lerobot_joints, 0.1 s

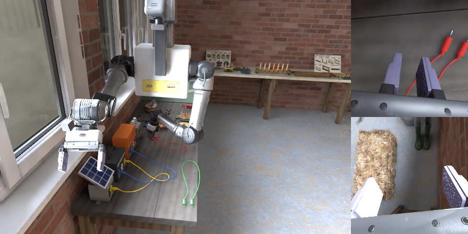R joints 72 -2 -18 44 13 -69 5, 825 -116 491, 69 12 -71, 18 -98 1, 94. L joints 14 -2 -127 106 6 -86 25, -101 -101 85, -6 -24 -97, -97 25 0, 26. Torso joints 520. Base. Camera 1369 198 919, -91 -8 -42, -10 99 3
{"right_j1.pos": 71.6, "right_j2.pos": -2.4, "right_j3.pos": -17.6, "right_j4.pos": 44.2, "right_j5.pos": 13.3, "right_j6.pos": -69.3, "right_j7.pos": 4.8, "right_grip.pos": 100, "left_j1.pos": 14.1, "left_j2.pos": -2.1, "left_j3.pos": -126.8, "left_j4.pos": 106.1, "left_j5.pos": 6.4, "left_j6.pos": -86.0, "left_j7.pos": 25.1, "left_grip.pos": 27, "t1.pos": 520.4, "forward.pos": 0.0, "left.pos": 0.0, "turn_left.pos": 0.0}

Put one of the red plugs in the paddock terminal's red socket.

{"right_j1.pos": 71.5, "right_j2.pos": -2.5, "right_j3.pos": -17.6, "right_j4.pos": 44.2, "right_j5.pos": 13.2, "right_j6.pos": -69.3, "right_j7.pos": 4.9, "right_grip.pos": 100, "left_j1.pos": 7.6, "left_j2.pos": -2.6, "left_j3.pos": -129.5, "left_j4.pos": 103.0, "left_j5.pos": 2.8, "left_j6.pos": -88.2, "left_j7.pos": 23.4, "left_grip.pos": 28, "t1.pos": 521.0, "forward.pos": 0.0, "left.pos": 0.0, "turn_left.pos": 0.0}
